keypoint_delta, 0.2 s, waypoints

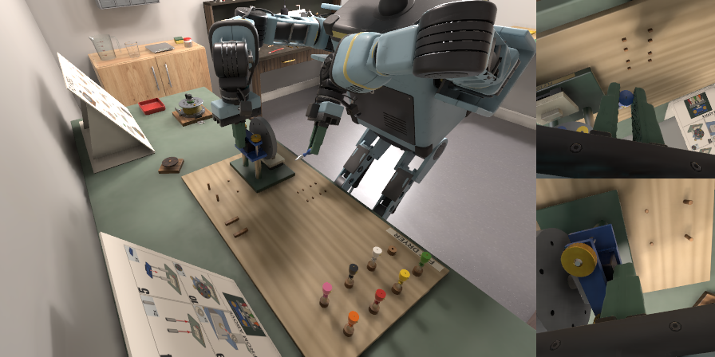R -85 387 615, 0 100 0, -83 -1 -56, 0. L 109 414 614, -30 82 -48, 20 -44 -88, 14. Base. Camera 522, -2 64 77, 100 3 0

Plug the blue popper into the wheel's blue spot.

R502500500498500502498500502 L480519574454495527449471501 B499500500
